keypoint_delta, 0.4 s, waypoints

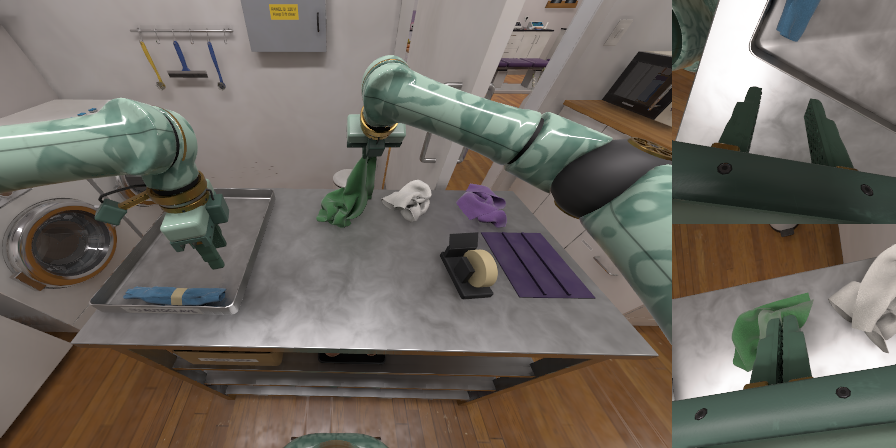R 77 263 507, -1 79 61, 100 0 1, 2. L -216 325 253, 0 100 -1, -26 1 97, 40. Base. Head 0 45. Camera 477, 0 71 71, 100 0 0

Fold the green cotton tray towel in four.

R492437452505496506496496506 L500500500 B500500500 E500500
